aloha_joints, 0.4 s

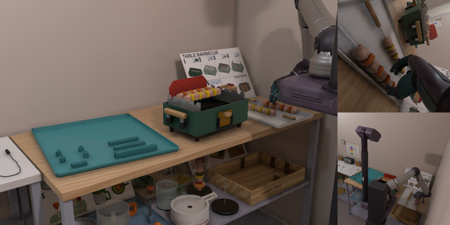R joints 39 66 -16 80 -114 -71 -12, 491 -282 50, 51 0 -86, 0 100 -1, 37, tips 15 21 124, 23 73 126, 7 73 125, -10 40 66, -21 39 59. Torso joints 759. Base. Camera -625 1162 520, 78 -56 -29, -58 -81 -1
[0.675, 1.158, -0.285, 1.396, -1.992, -1.247, -0.216, 0.39, 0.015, 0.021, 0.124, 0.023, 0.073, 0.126, 0.007, 0.073, 0.125, -0.010, 0.040, 0.066, -0.021, 0.039, 0.059, 0.759, 0.000, 0.000, 0.000]

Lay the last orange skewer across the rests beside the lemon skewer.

[0.682, 1.206, -0.278, 1.370, -1.979, -1.233, -0.235, 0.39, 0.014, 0.021, 0.124, 0.023, 0.073, 0.126, 0.007, 0.073, 0.125, -0.010, 0.040, 0.066, -0.022, 0.039, 0.059, 0.759, 0.000, 0.000, 0.000]
